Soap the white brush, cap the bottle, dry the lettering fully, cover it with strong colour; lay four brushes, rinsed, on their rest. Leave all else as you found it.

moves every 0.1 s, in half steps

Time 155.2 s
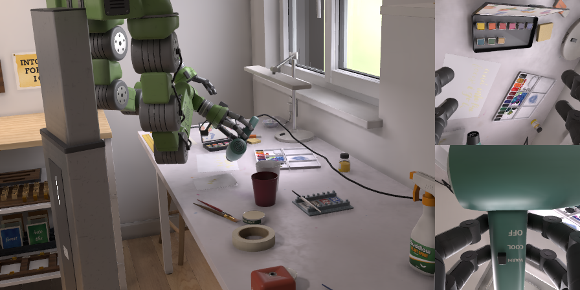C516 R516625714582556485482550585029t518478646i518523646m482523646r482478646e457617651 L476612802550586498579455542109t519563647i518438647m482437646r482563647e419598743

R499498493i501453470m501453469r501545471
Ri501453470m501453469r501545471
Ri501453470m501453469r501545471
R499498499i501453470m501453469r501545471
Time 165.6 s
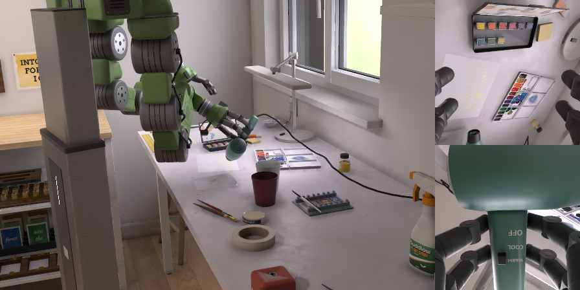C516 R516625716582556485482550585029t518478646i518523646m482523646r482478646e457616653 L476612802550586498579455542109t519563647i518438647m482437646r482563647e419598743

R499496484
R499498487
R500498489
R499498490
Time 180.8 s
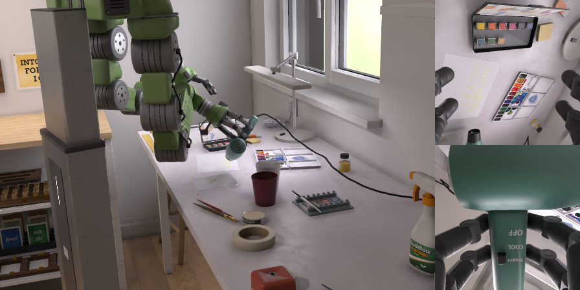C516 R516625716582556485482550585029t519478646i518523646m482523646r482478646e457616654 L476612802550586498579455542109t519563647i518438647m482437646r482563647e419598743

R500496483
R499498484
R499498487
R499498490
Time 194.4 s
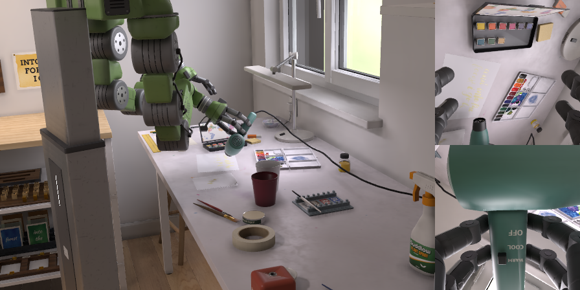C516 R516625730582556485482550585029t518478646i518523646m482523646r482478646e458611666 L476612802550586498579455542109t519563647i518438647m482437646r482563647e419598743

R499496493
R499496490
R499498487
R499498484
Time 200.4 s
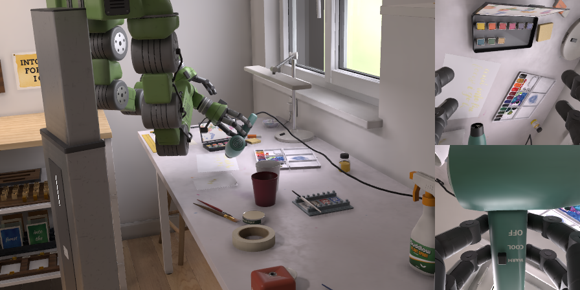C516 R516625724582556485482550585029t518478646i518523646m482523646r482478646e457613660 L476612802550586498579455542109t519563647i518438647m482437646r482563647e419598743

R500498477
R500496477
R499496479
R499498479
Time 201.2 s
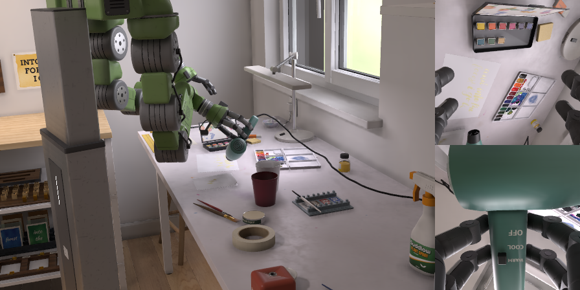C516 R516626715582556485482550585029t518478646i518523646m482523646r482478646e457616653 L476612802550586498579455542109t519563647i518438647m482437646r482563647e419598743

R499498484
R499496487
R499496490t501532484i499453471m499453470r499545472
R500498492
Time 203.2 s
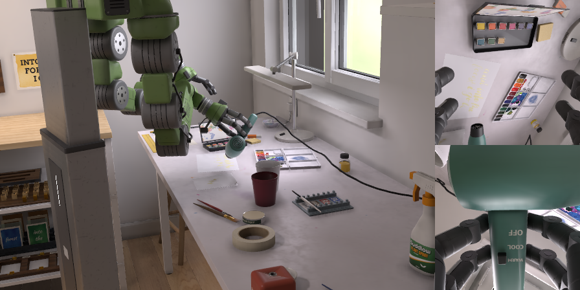C516 R516625724582555484482550585029t519478646i518523646m482523646r482478646e457614660 L476612802550586498579455542109t519563647i518438647m482437646r482563647e419598743

R497498517
R499498516
R497498514
R497496511
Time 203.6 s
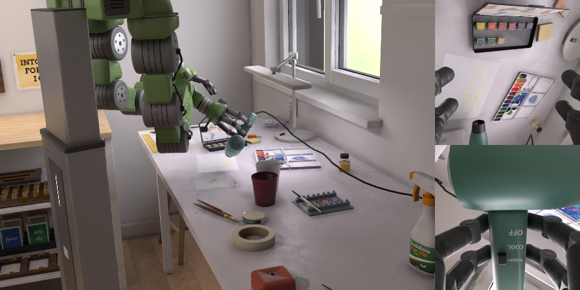C516 R516626728582556484482550584029t519478646i518523646m482523646r482478646e458612663 L476612802550586498579455542109t519563647i518438647m482437646r482563647e419598743

R499496510
R497496508
R497498506
R497498503
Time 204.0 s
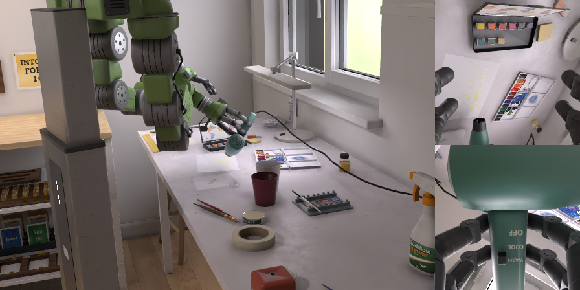C516 R515626730582556484482550585029t519478646i518523646m482523646r482478646e458611665 L476612802550586498579455542109t519563647i518438647m482437646r482563647e419598743

R499496501
hold
hold
hold
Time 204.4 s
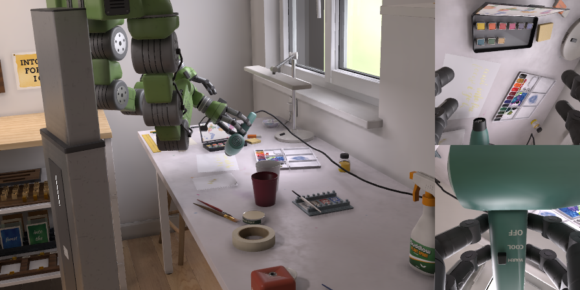C516 R515625731582556485482550585029t519478646i518523646m482523646r482478646e458611666 L476612802550586498579455542109t519563647i518438647m482437646r482563647e419598743

hold
R499498496
R499498493
R499496490
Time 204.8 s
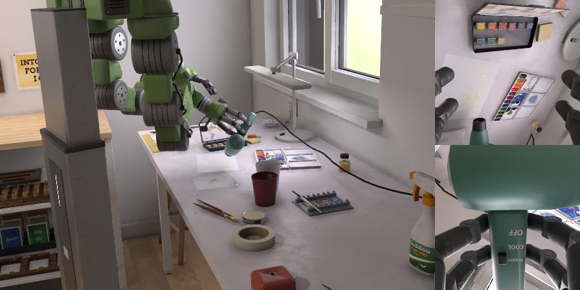C516 R515626730582556485482550585029t519478646i518523646m482523646r482478646e458611665 L476612802550586498579455542109t519563647i518438647m482437646r482563647e419598743

R500496486
R499498484
R500498483
R500496483
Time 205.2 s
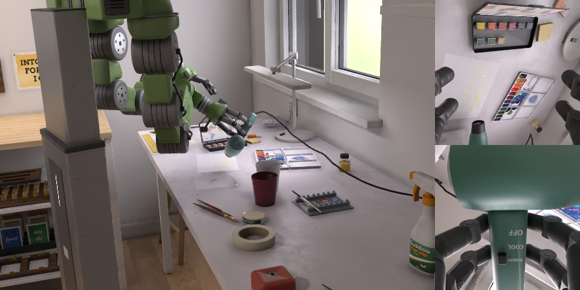C516 R516625727582556485482550585029t519478646i518523646m482523646r482478646e458612663 L476612802550586498579455542109t519563647i518438647m482437646r482563647e419598743

R500496480
R499498479
R499498479
R500498477
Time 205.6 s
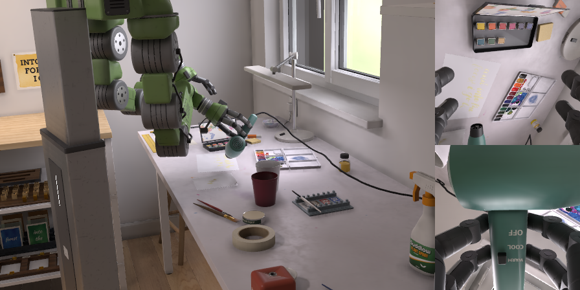C516 R516625723582556485482550585029t519478646i518523646m482523646r482478646e457614659 L476612802550586498579455542109t519563647i518438647m482437646r482563647e419598743

R500496477
R499498476
R500498477
R499498479
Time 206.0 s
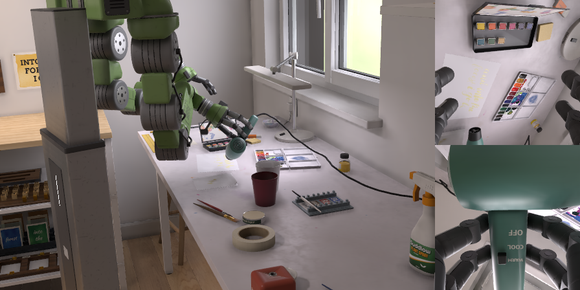C516 R516625718582556485482550585029t519478646i518523646m482523646r482478646e457615655 L476612802550586498579455542109t519563647i518438647m482437646r482563647e419598743

R500496480
R499496482
R500496483
R499498484
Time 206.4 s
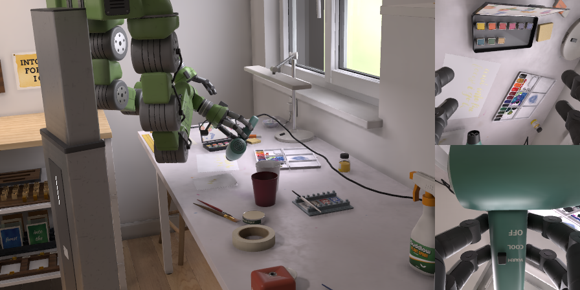C516 R516625715582556485482550585029t519478646i518523646m482523646r482478646e457616652 L476612802550586498579455542109t519563647i518438647m482437646r482563647e419598743

R499498487
R499498490
R500498492
hold
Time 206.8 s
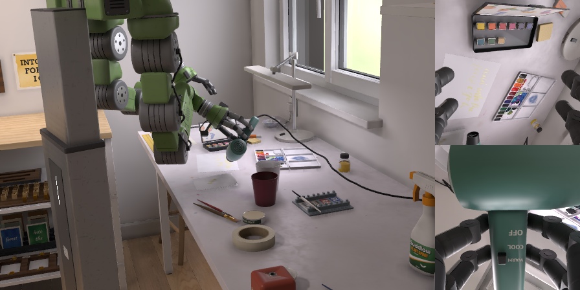C516 R516625713582556485482550585029t519478646i518523646m482523646r482478646e457617651 L476612802550586498579455542109t519563647i518438647m482437646r482563647e419598743

hold
R497498500
R497498503
R497496506
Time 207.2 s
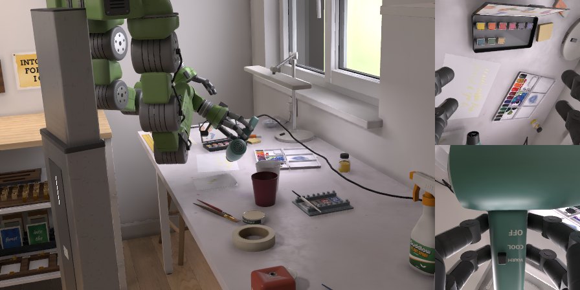C516 R516625714582556485482550585029t519478646i518523646m482523646r482478646e457617651 L476612802550586498579455542109t519563647i518438647m482437646r482563647e419598743

R499496507
R499498510
R497498511
R497496514
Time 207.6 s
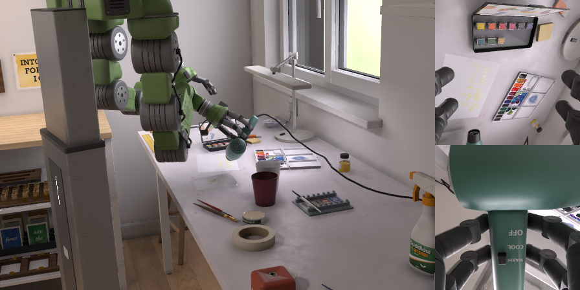C516 R516625717582556484482550585029t519478646i518523646m482523646r482478646e457616653 L476612802550586498579455542109t519563647i518438647m482437646r482563647e419598743

R499496516
R497498517
R497498517
R497496517
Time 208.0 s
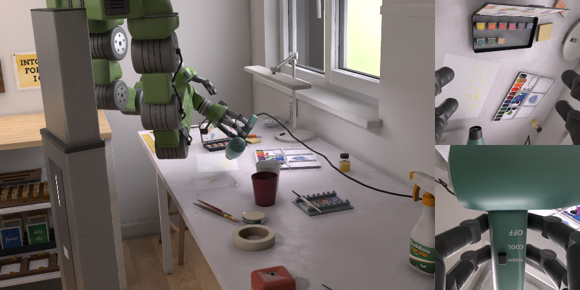C516 R516625721582556484482550585029t519478646i518523646m482523646r482478646e457615657 L476612802550586498579455542109t519563647i518438647m482437646r482563647e419598743

R497496517
R499496518
R499496518
R497498517
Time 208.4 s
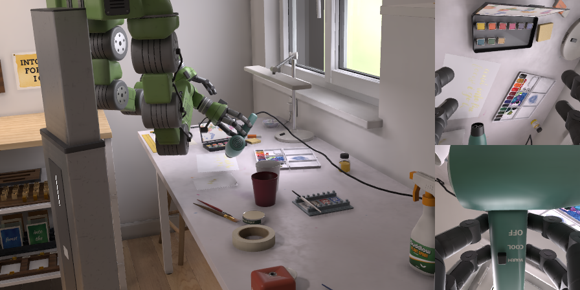C516 R516625725582555484482550585029t519478646i518523646m482523646r482478646e458613661 L476612802550586498579455542109t519563647i518438647m482437646r482563647e419598743

R497498514
R497498514
R497498511
R499496510
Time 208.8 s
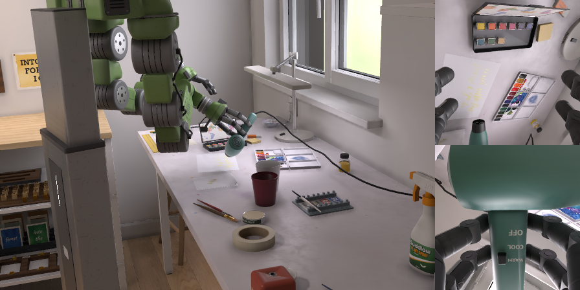C516 R516626729582556484482550585029t519478646i518523646m482523646r482478646e458612664 L476612802550586498579455542109t519563647i518438647m482437646r482563647e419598743

R497496508
R497496506
R499498504
hold
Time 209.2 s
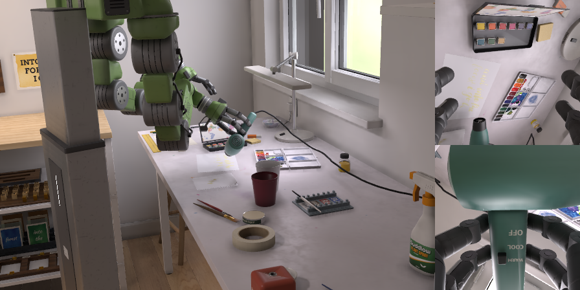C516 R516626730582556485482550585029t519478646i518523646m482523646r482478646e458611666 L476612802550586498579455542109t519563647i518438647m482437646r482563647e419598743

R499496499
hold
hold
hold
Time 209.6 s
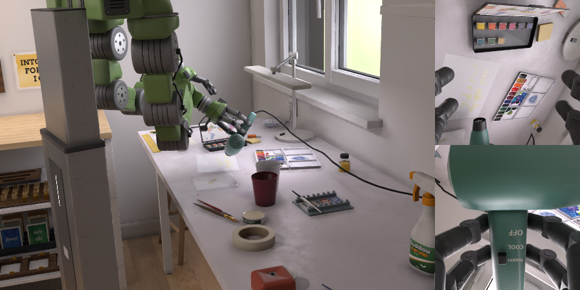C516 R515625730582556485482550585029t519478646i518523646m482523646r482478646e458611666 L476612802550586498579455542109t519563647i518438647m482437646r482563647e419598743

hold
R499498496
R499498493
R500496489
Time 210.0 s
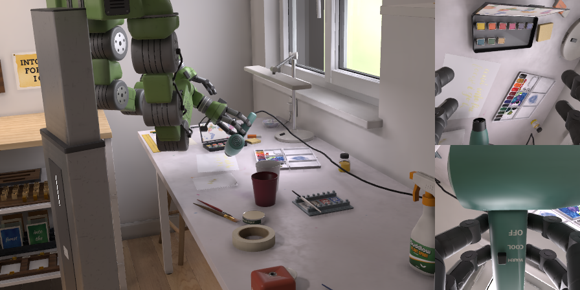C516 R516626730582556485482550585029t519478646i518523646m482523646r482478646e458611665 L476612802550586498579455542109t519563647i518438647m482437646r482563647e419598743

R500496486
R499498484
R499498484
R500496483
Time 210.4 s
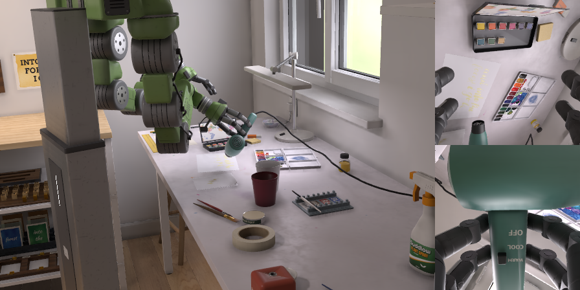C516 R516625727582556485482550585029t519478646i518523646m482523646r482478646e458612663 L476612802550586498579455542109t519563647i518438647m482437646r482563647e419598743

R500496480
R499498479
R500498477
R500498477
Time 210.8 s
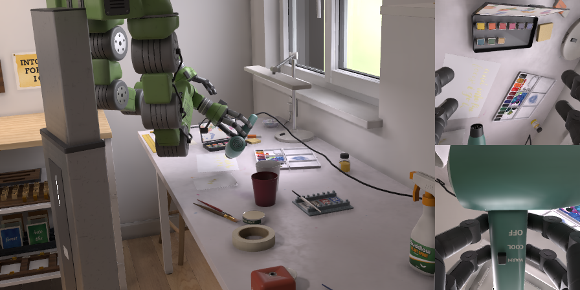C516 R516625723582556485482550585029t519478646i518523646m482523646r482478646e457614659 L476612802550586498579455542109t519563647i518438647m482437646r482563647e419598743

R500496477
R499498476
R499498479
R499498479
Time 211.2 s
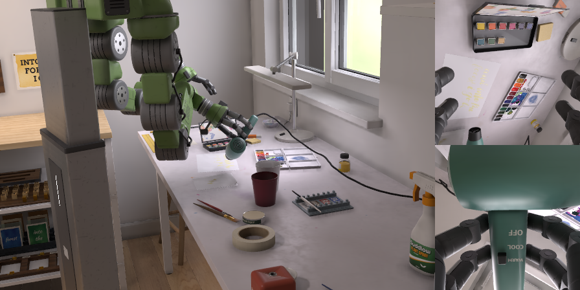C516 R516625718582556485482550585029t519478646i518523646m482523646r482478646e457615655 L476612802550586498579455542109t519563647i518438647m482437646r482563647e419598743

R500496480
R500496480
R500496483
R499498484t499532484i501453471m501453470r501545471
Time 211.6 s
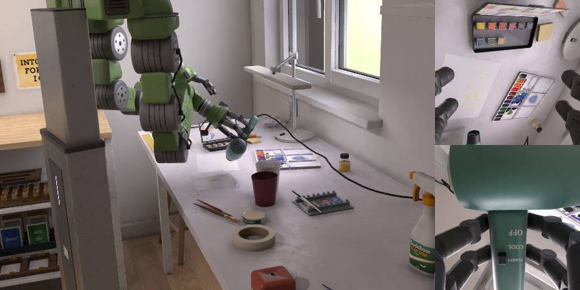C516 R516625715582556485482550585029t519478646i518523646m482523646r482478646e457616652 L476612802550586498579455542109t519563647i518438647m482437646r482563647e419598743

R499498487i501453471m501453470r501545471
R499498490i501453471m501453470r501545472
R499498493i501453471m501453470r501545472
Ri501453471m501453470r501545472
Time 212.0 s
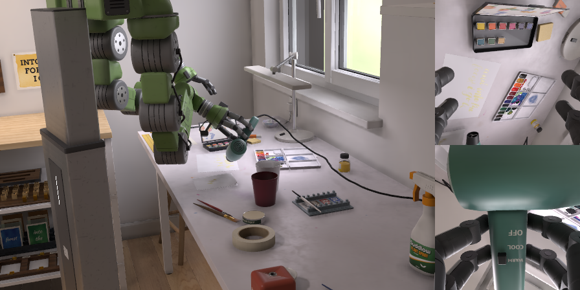C516 R516625713582556485482550585029t518478646i518523646m482523646r482478646e457617651 L476612802550586498579455542109t519563647i518438647m482437646r482563647e419598743

Ri501453471m501453470r501545472
Ri501453471m501453470r501545472
R499498501i501453471m501453470r501545472
R497498506i501453471m501453470r501545472
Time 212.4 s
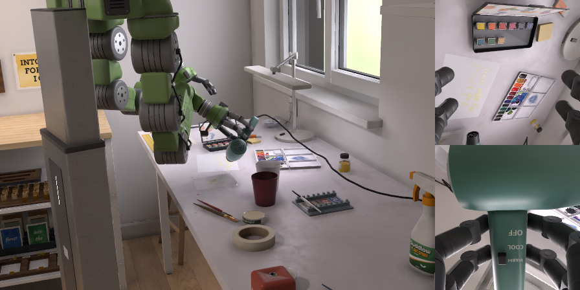C516 R516625714582556485482550585029t518478646i518523646m482523646r482478646e457617651 L476612802550586498579455542109t519563647i518438647m482437646r482563647e419598743

R497496508
R499496510
R499498513
R497498514
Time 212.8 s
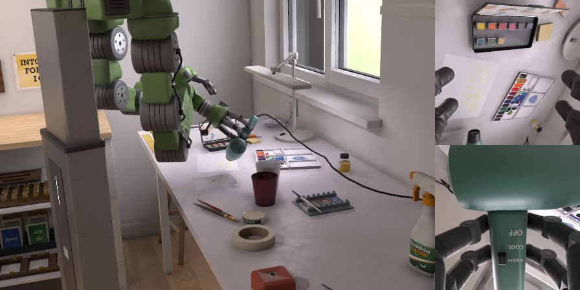C516 R516626717582556484482550585029t518478646i518523646m482523646r482478646e457616653 L476612802550586498579455542109t519563647i518438647m482437646r482563647e419598743

R497496514
R499496516
R497496517
R497498517
